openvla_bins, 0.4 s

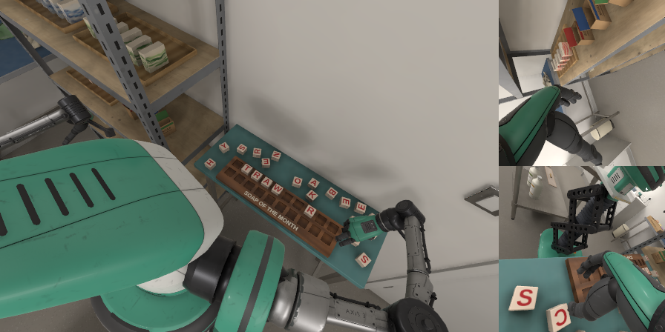R 357 262 808, -5 49 87, -98 15 -14, 53, tips 15 13 125, 24 81 126, 7 81 126, -10 40 66, -21 39 59. L -619 -120 808, -72 52 46, 2 68 -73, 96, tips 15 12 123, 21 -106 124, 4 -106 125, -13 -107 122, -28 -104 102. Base. Camera 879, 5 -52 -85

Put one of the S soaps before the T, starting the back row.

164 162 113 131 95 71 140 128 128 128 128 128 128 128 128 128 128 128 128 128 128 128 128 128 128 128 128 128 255 128 128 128 128 128 128 128 128 128 128 128 128 128 128 128 128 128 128
